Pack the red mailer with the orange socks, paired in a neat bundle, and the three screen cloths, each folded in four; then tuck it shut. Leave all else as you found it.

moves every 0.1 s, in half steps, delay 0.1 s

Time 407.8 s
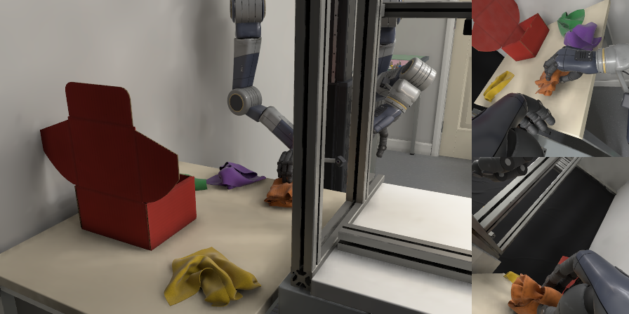C520 R537625544467547418483412456013t515531625i521559626m504559626r488553622l473555610e505592644 L586608549500600500597500526050t515485624i521421626m504420626r488420622l473418610e607584622

hold
hold
R501500502509500495500
R502502503517500493500
R500502504520500491500
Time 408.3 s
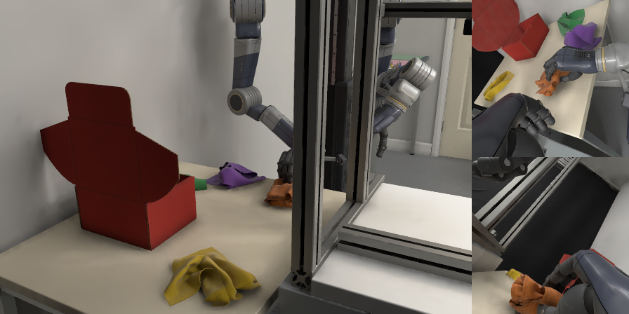C520 R538626545468551421481414452013t515531625i521559626m504559626r488553622l473555610e505592645 L586608549500600500597500526050t515485624i521420626m504420626r488420622l473418610e607584622

R500502504520500491500
R502500503515500494500t500502500i500499500m500501500r500502500l500503500
R502500503t500501500i500502500m500503500r500507500l500506500
R501498502503500498500t500496500i500508500m500508500r500513500l500510500
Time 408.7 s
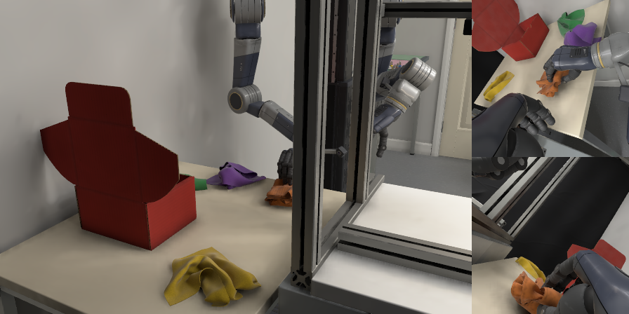C520 R538627545471563428477422442014t515530625i521559626m504560626r488554622l473556609e505591650 L586608549500600500597500526050t515485624i521420626m504420626r488420622l473418610e607584622

R501496502503500498500t500500499i499504499m500503500r500508499
R499496503503500498500t500492499i499510499m500508500r500511499l500508500
R500498504503500498500t500498500i500502500m500502500r500503500
R501496506503500498500t500491500i500509500m500509500r500510500l500510500
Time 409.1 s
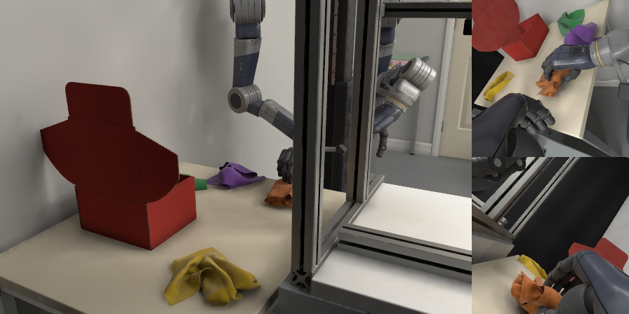C520 R538626546472565429475424440027t515526624i521568625m504567626r488567621l472567610e506591651 L586608549500600500597500526050t515485624i521420626m504420626r488420622l473418610e607584622

R503494510506500499500t500498500i500502500m500503500r500503500l500506500
R505492513508500498500t500492500i500508500m500509500r500509500l500510500
R508490518507500496500t500498500i500502500m500502500r500502500l500503500
R511490524507500496500t500492500i500508500m500508500r500508500l500509499
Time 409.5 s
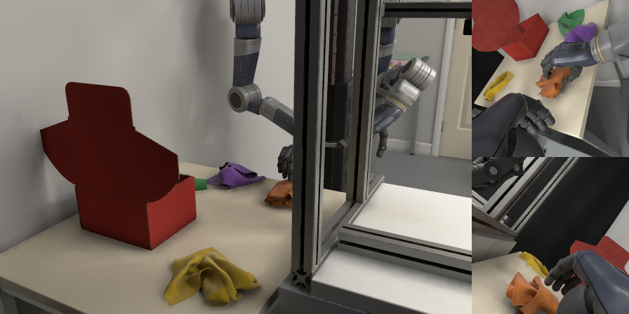C520 R539625548472569433474427436040t515520624i521574626m504575626r488575622l472577610e506591653 L586608549500600500597500526050t515485624i521420626m504420626r488420622l473418610e607584622

R510490526508500498500t500498500i500502500m500502500r500502500l500502499
R507486524508500498500t500491500i500509500m500508500r500509500l500508500
R503480521510500497500t500497500i500502500m500502500r500502500l500502500
R497474515517496493500t500491500i500509500m500508500r500508500l500507500
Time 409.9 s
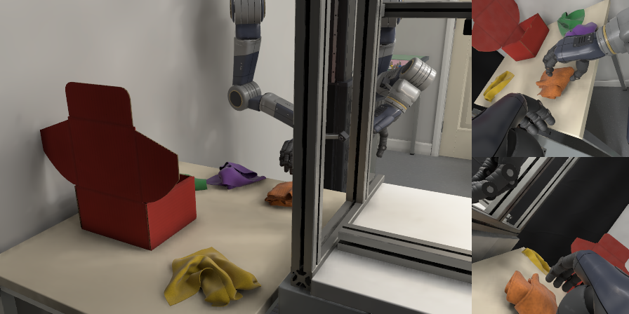C520 R541623553474573437473432432053t515513625i521581626m504581626r488582622l472584609e505590657 L586608549500600500597500526050t515485624i521421626m504420626r488420622l473418610e607584622

R492466509525494491500t500497500i500502500m500503500r500502500l500502500
R487460505529492491500t500492500i500508500m500509500r500509500l501506499
R483456503529490491500t500496500i500503500m500504500r500504500l500503499
R481456499528490489500t500492500i500508500m500508500r500508500l500508498
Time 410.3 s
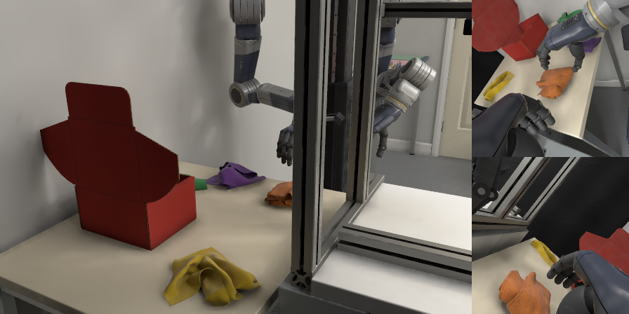C520 R539616555482586451472448419067t515506625i521588626m504588626r487589622l473589609e507589664 L586608549500600500597500526050t515485624i521420626m504420626r488420622l473418610e607584622

R480458497528490489500t500496500i500504500m500504500r500504500l500504499
R478464494527488491500t500492500i500508500m500507500r500508500l500507497
R476470490525484495500r500505500
R475474489526484497500t500493500i500507500m500507500r500507500l500506497
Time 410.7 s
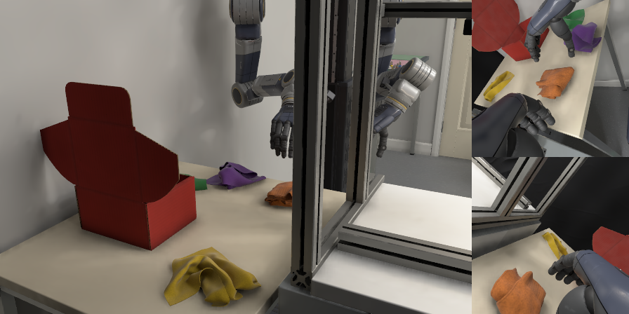C520 R535608555492595469477468408082t515498625i521596626m504595626r487596622l472596606e508589662 L586608549500600500597500526050t515485624i521420626m504420626r488420622l473418610e607584622

R476476486528484496500t500495500m500506500
R475476484527482494500t501494499i500505499m500507499r500506500l500504498
R477476488522484494500
R487484493514490497500l500502499
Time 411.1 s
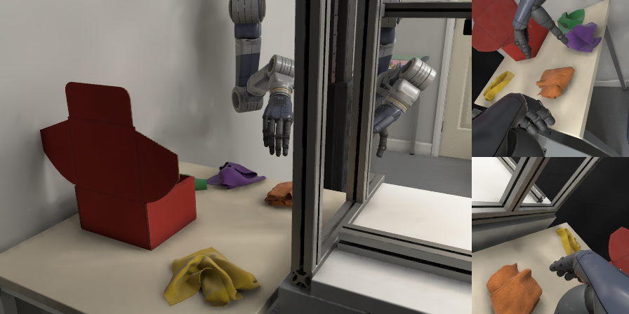C520 R530602552498599487488487402096t515491624i521602625m504603625r487603622l472602604e508591650 L586608549500600500597500526050t515485624i521420626m504420626r488420622l473418610e607584622

hold
hold
hold
R499500503
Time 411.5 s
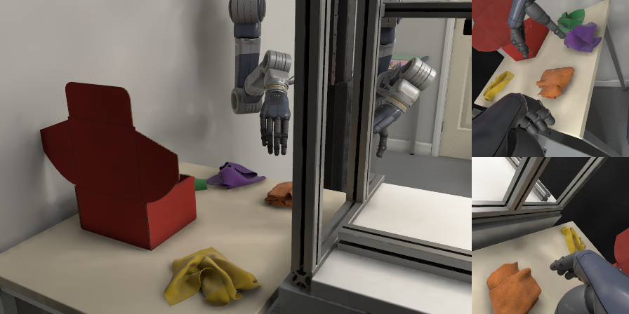C520 R529601552499600492491491401096t515489623i521604625m504605625r487605622l472603603e507592645 L586608549500600500597500526050t515485624i521420626m504420626r488420622l473418610e607584622

Rt500497499i500505498m500502500r500501499
Rt499489495i500514493m500509496r500505497l500502499
Rt498481489i500521487m500516491r500512493l499508495
Rt502479485i500521485m501517488r500521487l498514489
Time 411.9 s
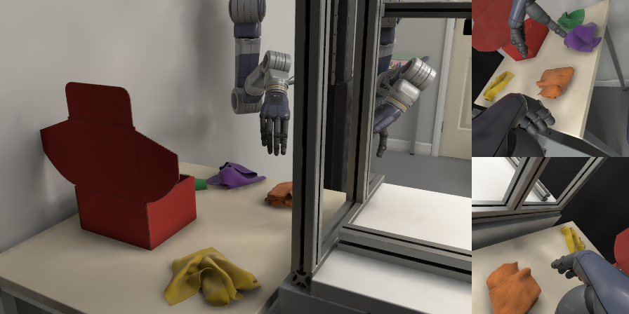C520 R529601552499600491491491401096t515482621i521611622m503610623r487608620l472604602e507592645 L586608549500600500597500526050t515485624i521420626m504420626r488420622l473418610e607584622

Rt500485488i500514488m501516488l499515487
Rt499493493i500507493m500511492l498514486
Rt499497497i500503497m500506495r500507494
hold
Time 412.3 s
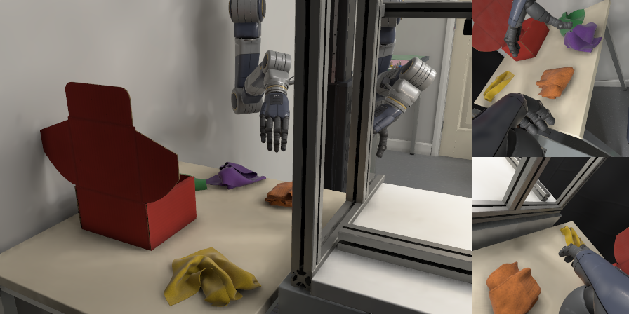C520 R529601552499600491491491401096t514464607i521629608m504629609r487627608l470621589e507592645 L586608549500600500597500526050t515485624i521420626m504420626r488420622l473418610e607584622

R501500502500498500500t501500500i500499500m500499500r500502498
R503508498500486500500m500500501
R506516494501474502500m500501500r500498501l500501499
R507518492501470502500t500503502i500498501m500499500r500499501
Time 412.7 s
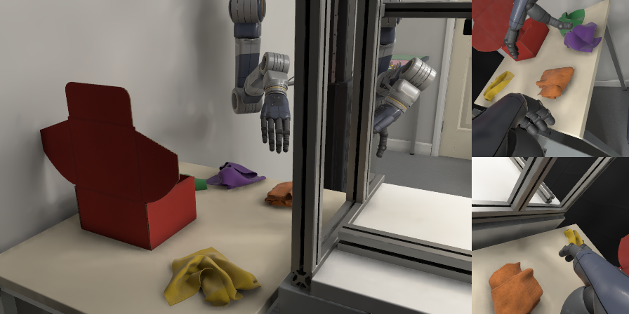C520 R529603551500600492498492400096t515464607i521628608m504630609r487630605l470623586e507592646 L586608549500600500597500526050t515485624i521421626m504420626r488420622l473418610e607584622

R507518492502470499500t500502502i500499502m500497502r500498502l501500500
R508520493502470499500t500502502i500501500m500499501
R508520493501470502500t500501502i500499502m500498503r500498502l500499502
R508520493501468502500t500502501i500499501m500499500
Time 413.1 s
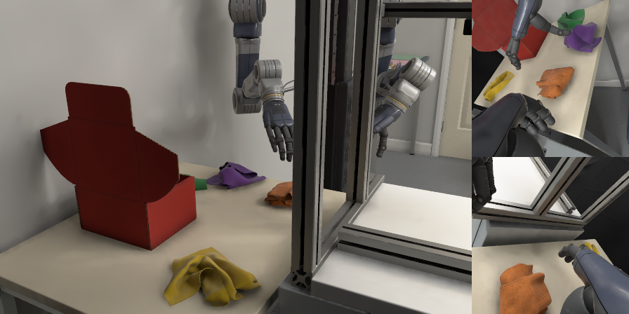C520 R531607549501600493521493402096t515466609i521628609m504628610r487628607l470623586e507592645 L586608549500600500597500526050t515485624i521421626m504420626r488420622l473418610e607584622

R507518492500468500500t500505503i500496502m500498501r500498501l500499502
R507518492500470500500t500501500i500498501r500499501
R508518493503470501500t500502501i500497501m500499501r500498502l501498502
R508520493503470501500t500499500i500502499m500501500
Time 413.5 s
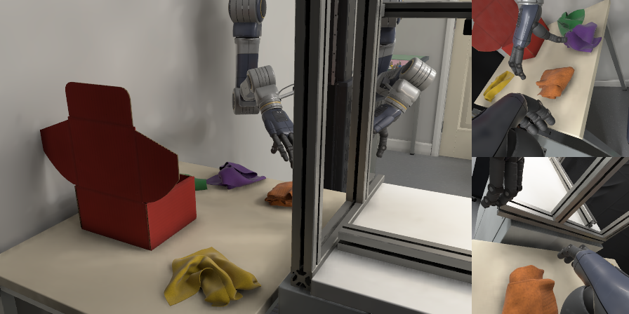C520 R533612547501600495544495410096t515469611i521625611m504626611r487626609l470620589e507592643 L586608549500600500597500526050t515485624i521420626m504420626r488420622l473418610e607584622

R507520492503470501500t500501501i500500501m500501500r500498502
R507520492501470502500t500499500i500499501m500497502l500501499
R508518493500468500500i500499500m500499501r500498501l500501499
R508518493502468499500t500503502i500498501m500498501
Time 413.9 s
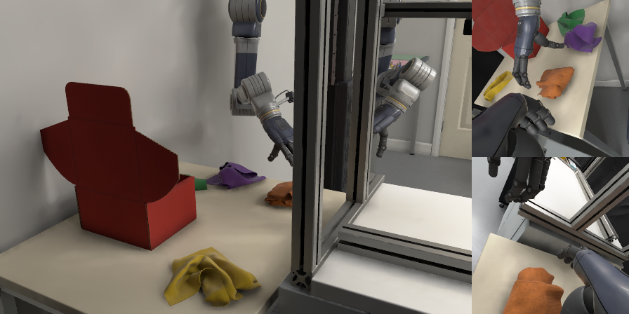C520 R534616545501600497563497423096t515469611i521624612m504625612r487624611l471619591e505592637 L586608549500600500597500526050t515485624i521420626m504420626r488420622l473418610e607584622

R508518493503470501500t500503502i500499501m500499501r500498501l500499501
R509520492501470502500t500501501i500500501m500499500
R508518493500472500500i500499502m500498503
R505510497502482499500i500501500m500500501
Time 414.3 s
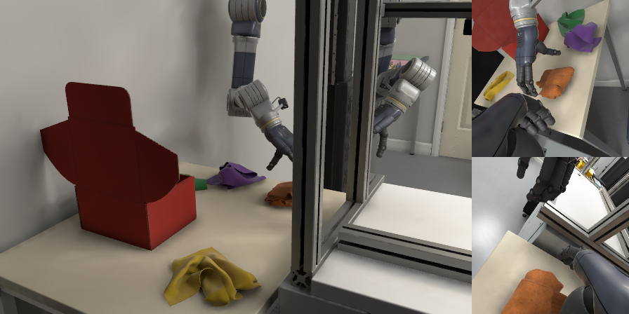C520 R536621543501600498580498440096t516472613i521624612m504624613r487622612l472617592e502591631 L586608548500600500597500526050t515485624i521420626m504420626r488420622l473418610e607584622

Rt500503502i500497501m500498501l500501499
Rt500499500i500498501m500499500
Rt499502501i500496502m500498500
R499502503t500499499i500501499m500501500
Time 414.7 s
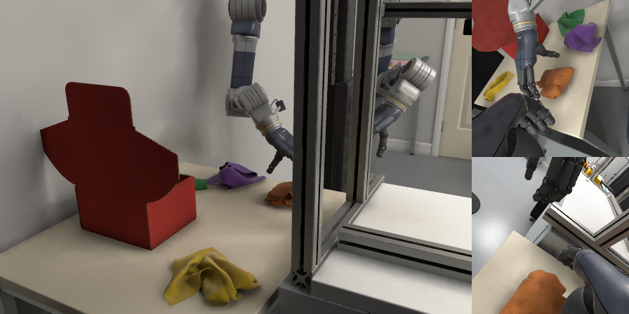C520 R536621543502600499583498444096t515472614i521621614m504622614r487622612l472618592e501590628 L586608549500600500597500526050t515485624i521421626m504420626r488420622l473418610e607584622

R499522503t500504502i500499500m500499501
R501542502501500502500t500501500i500501500m500501500
R501550502t500504502i500498501m500499500
R501546502499500503500t500507503i500496502m500498500
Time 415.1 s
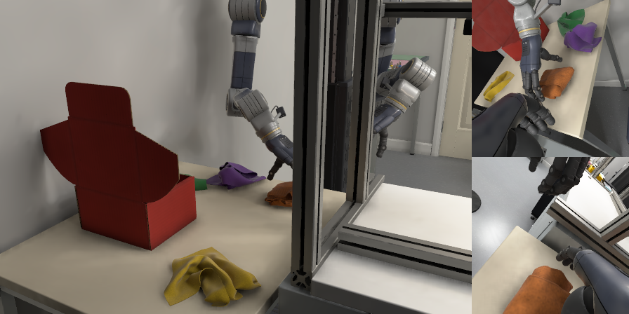C520 R536627543501600500583499444096t515475615i521621614m504622615r487622612l472618592e502590629 L586608549500600500597500526050t515485624i521420626m504420626r488420622l473418610e607584622

R500534504t500498499i500500501m500499501
R500520504i500502500
R501514502
R500512500t500501501i500497502m500497503r500497503l500498502
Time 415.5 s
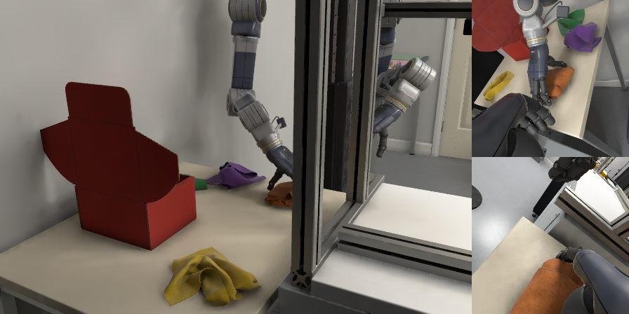C520 R536634543500600500583500444096t515474615i521621615m504621616r487622612l472618592e502591631 L586608549500600500597500526050t515485624i521420626m504420626r488420622l473418610e607584622

R500504500i500497501m500499500
R501494502i500496503m500497502l500497503
Rt500503502i500496503m500496503r500496502l500497503
R499494503r500494504l500495504
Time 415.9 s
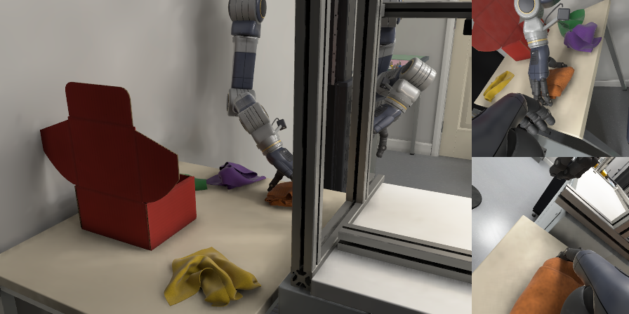C520 R537635543500600500583500444096t515476616i521617617m504619617r488619615l472615594e502591631 L586608548500600500597500526050t515485624i521420626m504420626r488420622l473418610e607584622

R499494503t500503501i500495503m500495503
R500492500t500503501i500494503m500495503r500495503l500495503
R501494502t500503502i500495503m500495503r500496502l500496503
R501494502t500506504i500496503m500495503r500494503l500495504
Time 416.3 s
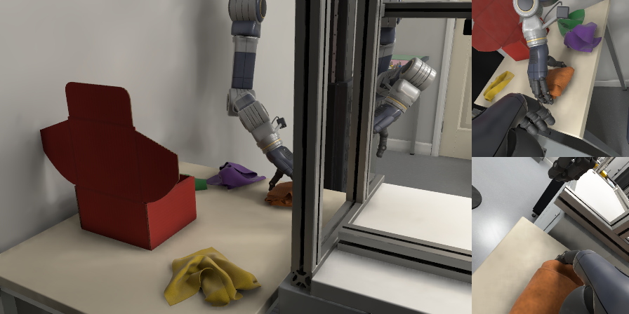C520 R536634543500600499583500444096t515480618i521611621m504613622r488612619l472609599e502591630 L586608549500600500597500526050t515485624i521420626m504420626r488420622l473418610e607584622

R499496503t500508505i500496503m500495503
R499496503t500502501i500497501m500498501r500493502l500495503
Rt500505501i500494502m500496501r500493501l500495503
Rt500509502i500492503m500494501r500493500l500495503
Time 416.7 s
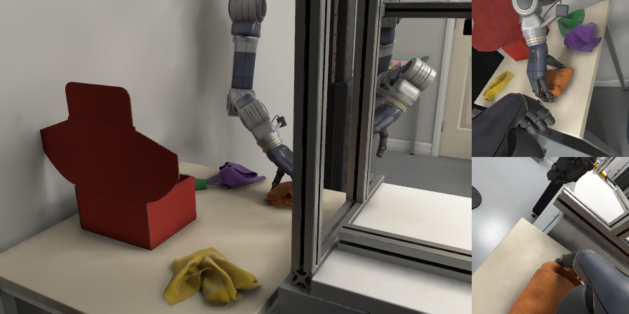C520 R536633543500600499583500444096t515486622i521606624m504608625r488605622l472603603e502591630 L586608549500600500597500526050t515485624i521420626m504420626r488420622l473418610e607584622

Rt500510502
Rt500509502i500494502m500495501r500497500l501497501
Ri500496501
Rt500507503i500492500m500492500r500492500l500494503
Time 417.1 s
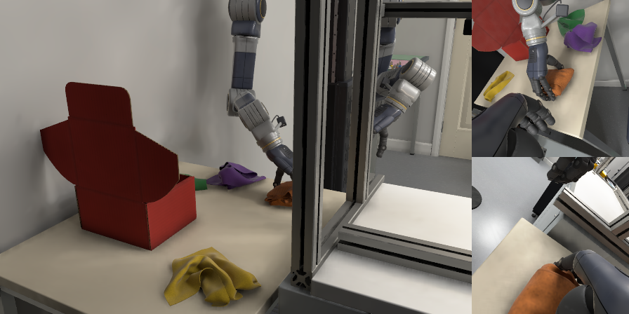C520 R536633543500600500583500444089t515496624i521598626m504601626r488599622l472598605e502591630 L586608549500600500597500526050t515485624i521421626m504420626r488420622l473418610e607584622

hold
Rt500507502i500495499l500496502
Rm500498500
Rt500506501i500498500r500499500l500499500
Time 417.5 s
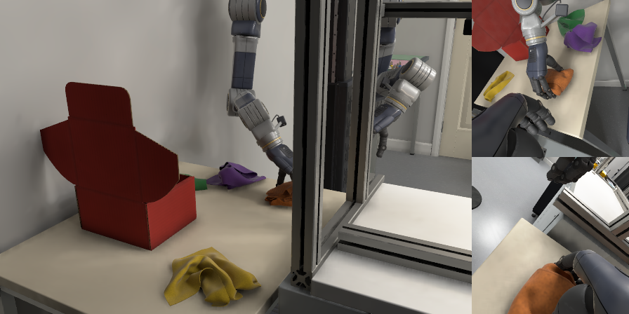C520 R536633543500600500583500444077t515500626i520590626m504594626r488592622l472593608e502591630 L586608549500600500597500526050t515485624i521420626m504420626r488420622l473418610e607584622

Rm500498499
Rt501505500m500498500r500499500l500499500
Ri500499500r500499500
Rt500504500i500498500r500498500l500499501
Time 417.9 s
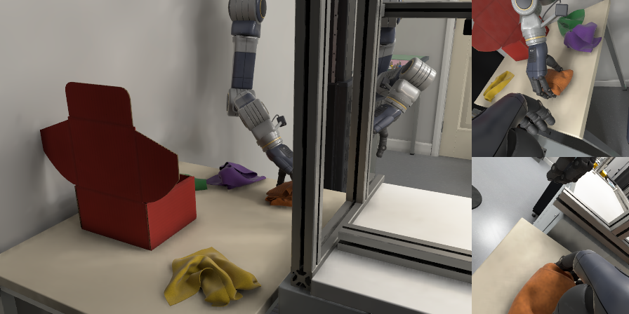C520 R536633543500600500583500444072t515504627i520589626m504592625r488591621l472592608e502590630 L586608549500600500597500526050t515485624i521420626m504420626r488420622l473418610e607584622

Rt500504500m500498500r500498500
Ri500498500r500498500l500498501
Rr500498500
Rt500503500i500498500m500498500r500498500l501498500
Rt500503500
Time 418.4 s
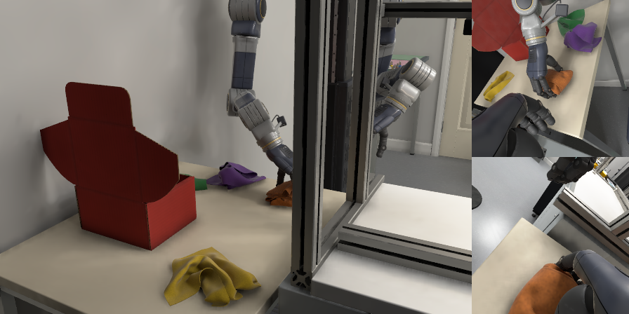C520 R536633543500600500583500444068t515506626i520587626m504591626r488589621l472590609e502591630 L586608549500600500597500526050t515485624i521420626m504420626r488420622l473418610e607584622

Rr500498500l500499500
Rt500504500i500498500m500499500
Rm500499500l500499500
Rt500503499r500498500
Rt500503499i500498499m500498499l500499500
Rt500503499i500497499r500498500l500498500
Ri501497500m500496500r500496500l500496500
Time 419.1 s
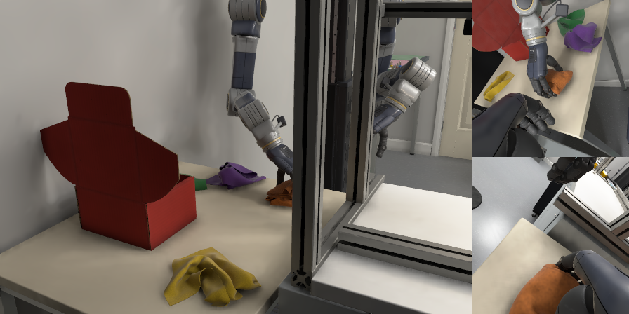C520 R536633543500600500583500444061t515510625i520584626m504588625r488585621l473587609e502591630 L586608549500600500597500526050t515485624i521421626m504420626r488420622l473418610e607584622

Ri501497500m500495500r500494500l500494500
Rr500493500l500494500
Rt500500499i500497499m500496500r500494500l500495500
Ri500498500
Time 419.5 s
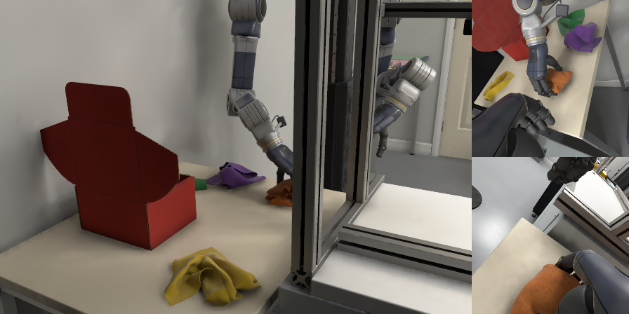C520 R536633543500600500583500444056t515511625i521581625m504583625r488579622l473580609e502591630 L586608549500600500597500526050t515485624i521420626m504420626r488420622l473418610e607584622

Rm500498500r500497500l500497500
Rt500501500i500498500m500498500r500496500l500497500
Rm500498500
Rl500498500
Ri500499500m500498500r500498500
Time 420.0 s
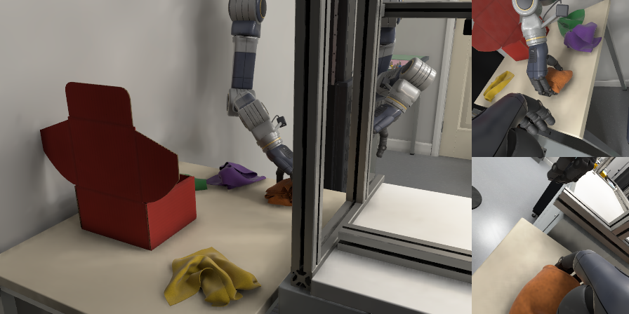C520 R536633543500600500583500444053t515511624i521578625m504580625r488574622l473576609e502591630 L586608549500600500597500526050t515485624i521421626m504420626r488420622l473418610e607584622

hold
Rl500499500
hold
Rt499500500i500502500m500502500r499503500l500502501
Rt500497500i500507500m500506500r499510500l500509501
Rt500496500i500510500m500509500r500514500l501511500
Rt500496500r500512500l500512499
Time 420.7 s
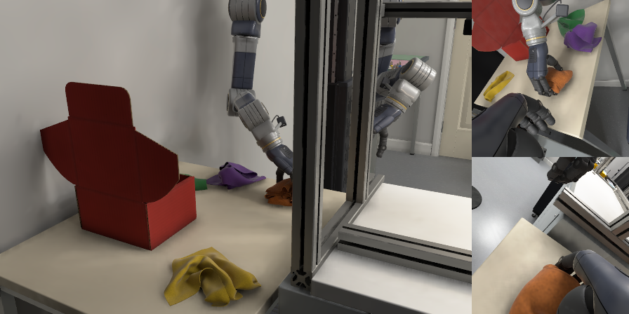C520 R536633543500600500583500444058t515509624i521582625m504582625r487579622l472581610e502591630 L586608549500600500597500526050t515485624i521420626m504420626r488420622l473418610e607584622

Rt500497500r500506500l500507499
Rt500499500
hold
Rt500504500i500497500m500497500r500497500l500497500
Rt500505500m500499500r500493500l500493500
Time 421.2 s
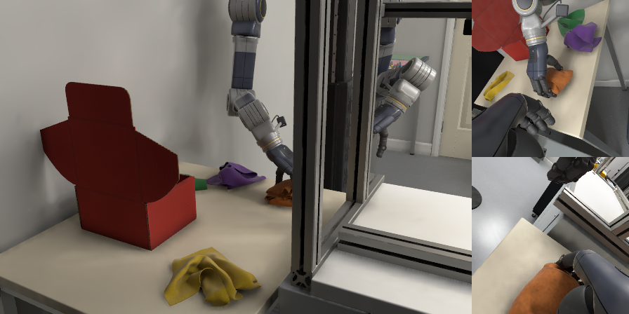C520 R536633543500600500583500444067t515506624i521587625m504587625r487588622l472590609e502591630 L586608549500600500597500526050t515485624i521420626m504420626r488420622l473418610e607584622

Rt500510500i500495500m500498500
Rt501513499i500493500m500497500r500495500l500496500
R501498502m500496500r500497500l500497500
R501490502t500506500i500495500m500495500r500495500l500496500
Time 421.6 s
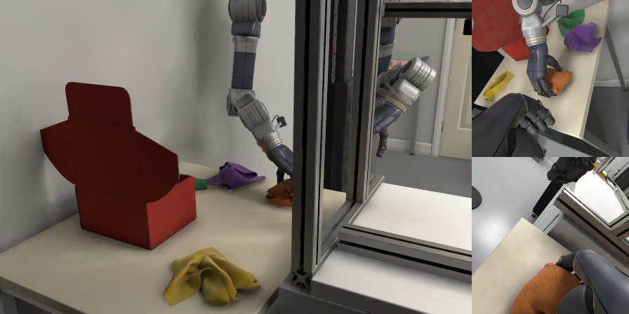C520 R536633543500600500583500444051t515517624i521581625m504584625r487581622l472583609e502591630 L586608549500600500597500526050t515485624i521420626m504420626r488420622l473418610e607584622

R501482502i500496500m500495500r500494500l500495500
R498478501t499500500r500494500l500495500
R498478501m500497500r500495500l500495500
R499478503i500498500m500498500
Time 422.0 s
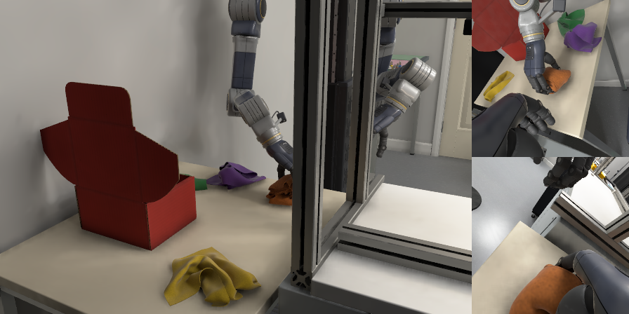C520 R536630543500600499583500444043t515520624i521576625m504579625r487574622l472576609e502590630 L586608549500600500597500526050t515485624i521420626m504420626r488420622l473418610e607584622

R501476502i500499500r500498500l500498500
R501478502t500499500
R501480502m500499500r500499500l500499500
R500486500
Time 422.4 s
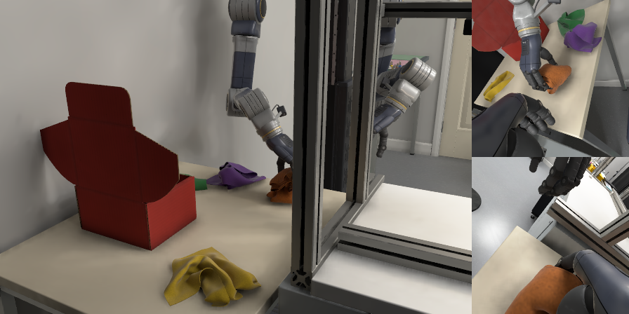C520 R537625543500600499583500444043t515519624i521575625m505577625r487572622l472574609e502590629 L586608549500600500597500526050t515485624i521420626m504420626r488420622l473418610e607584622

hold
hold
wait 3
R496486500500504500500
R492472498500508500500
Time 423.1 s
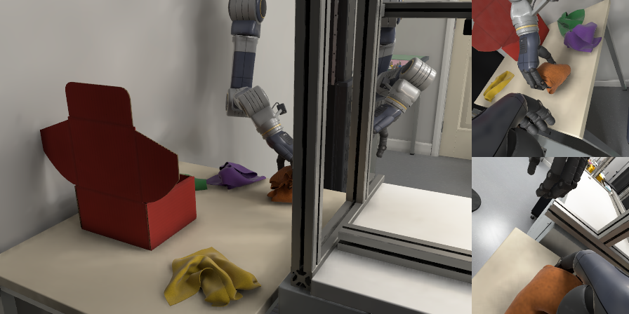C520 R536624543500600500583500444043t515518624i521575625m505577625r487571622l472573609e502590629 L586608549500600500597500526050t515485624i521420626m504420626r488420622l473418610e607584622

R491466496500510500500
R492468498500510500500
R492468498500508500500
R491468496500508500500
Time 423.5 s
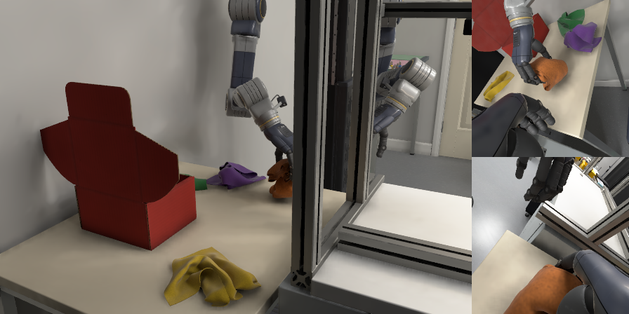C520 R535618542500600500579500438043t515518624i521575625m505577625r487571622l472573609e501590628 L586608549500600500597500526050t515485624i521420626m504420626r488420622l473418610e607584622

R491466496500510500500
R492470498500510500500
R496482500
hold
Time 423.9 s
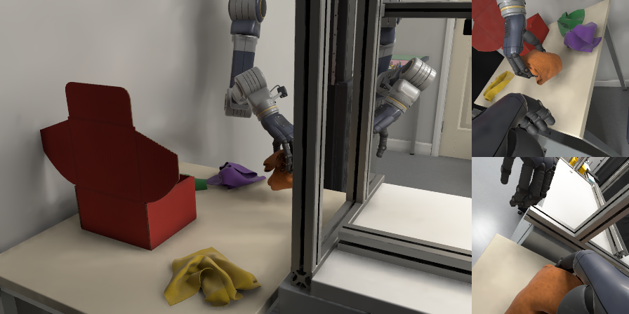C520 R533611541500600500574500433043t515518624i521575625m505577625r487571622l472573609e501589626 L586608549500600500597500526050t515485624i521420626m504420626r488420622l473418610e607584622

hold
R501498502
hold
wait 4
R482480496500510500500
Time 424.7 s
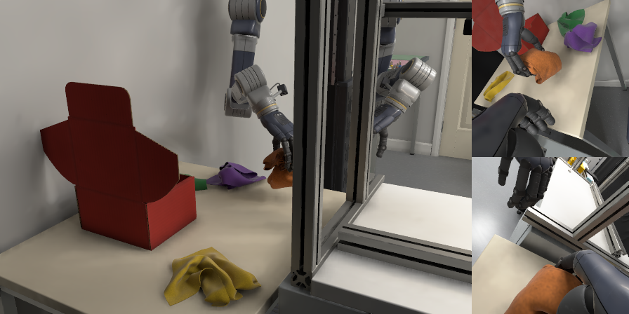C520 R533610541500600500574500433043t515518624i521575625m505577625r487571622l472573609e500589625 L586608549500600500597500526050t515485624i521420626m504420626r488420622l473418610e607584622

R465462490500522500500
R457456490500526500500
R457456490500526500500
R457456490501526502500
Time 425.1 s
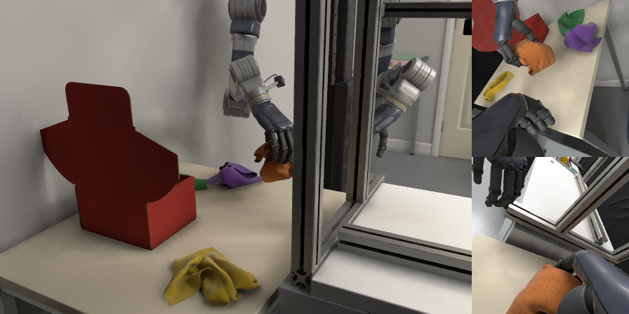C520 R525603538500600500563500422043t515518624i521575625m505577625r487571622l472573609e500589624 L586608549500600500597500526050t515485624i521420626m504420626r488420622l473418610e607584622

R459454489500526500500e482492480
R457456490500526500500
R457458490500524500500
R456462491500526500500
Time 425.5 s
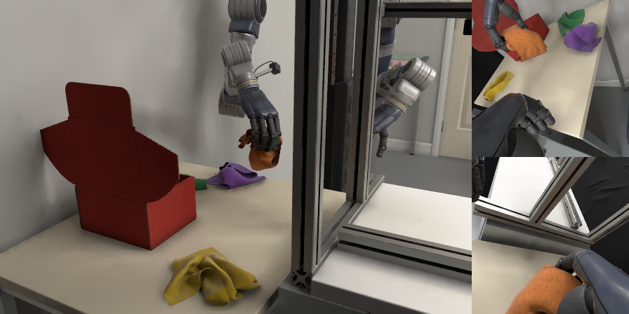C520 R516593536500600500547500411043t515518624i521575625m505577625r487571622l472573609e496587620 L586608549500600500597500526050t515485624i521420626m504420626r488420622l473418610e607584622

R453466490499526503500
R447470488500524504500
R443476488500524504500
R440482488499524507500
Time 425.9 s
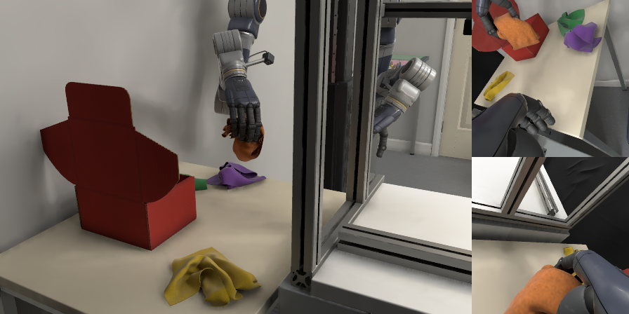C520 R505586533499600500529500404043t515518624i521575625m505577625r487571622l472573609e494585615 L586608549500600500597500526050t515485624i521420626m504420626r488420622l473418610e607584622

R439488489499524507500
R438488487499524507500
R436488488499524507500
R436488488499524507500
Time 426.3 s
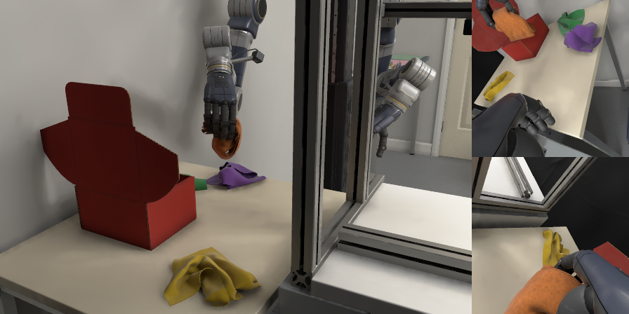C520 R491584529494600501511501401043t515518624i521575625m505577625r487571622l472573609e491583612 L586608549500600500597500526050t515485624i521421626m504420626r488420622l473418610e607584622

R438490487499524507500
R438490487498524505500
R436490488498524505500
R436492488499526507500
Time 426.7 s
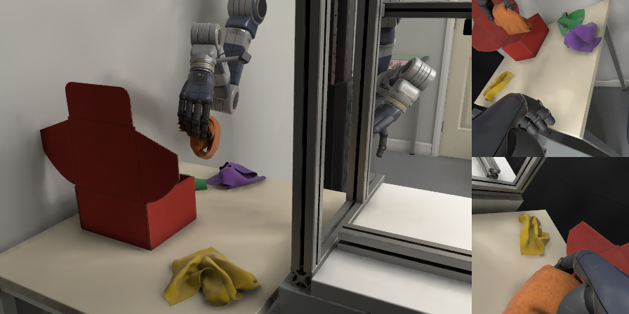C520 R477582526490599502492501400043t515518624i521575625m505577625r487571622l472573609e488581609 L586608549500600500597500526050t515485624i521420626m504420626r488420622l473418610e607584622

R439494486499524507500
R441494485500520509500
R442498487501518511500
R444500486501516511500
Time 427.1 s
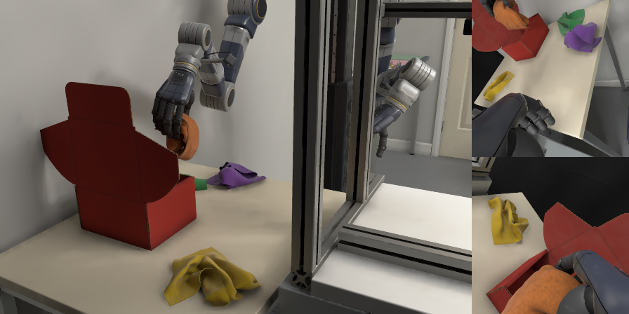C520 R463581523485599505476501403043t515518624i521575625m505577625r487571622l472573609e485578606 L586608549500600500597500526050t515485624i521420626m504420626r488420622l473418610e607584622

R446502485503516510500
R446502485503516510500
R446502485503516510500
R446504485502516508500
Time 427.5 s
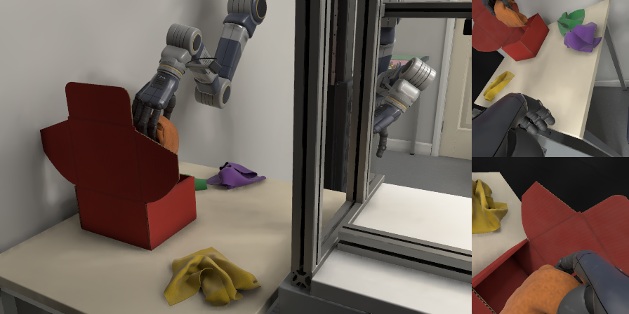C520 R450581519479597510464501407043t515518624i521575625m505577625r487571622l472573609e482574603 L586608549500600500597500526050t515485624i521420626m504420626r488420622l473418610e607584622

R448506486502516508500
R454508487501516511500
R460512490501516511500
R468518493501510506500
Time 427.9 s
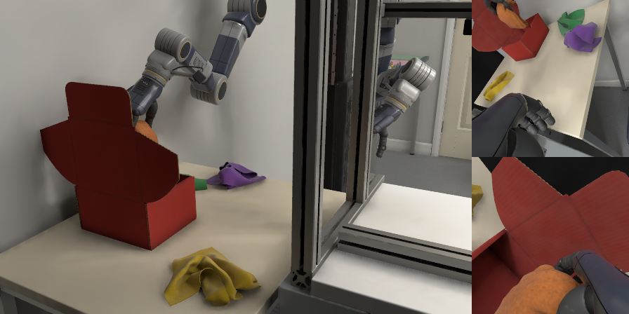C520 R439583516474595514452500412043t515518624i521575625m505577625r487571622l472573609e479570599 L586608549500600500597500526050t515485624i521420626m504420626r488420622l473418610e607584622

R476524495502504503500
R483528498
R488532500499500503500
R492536502
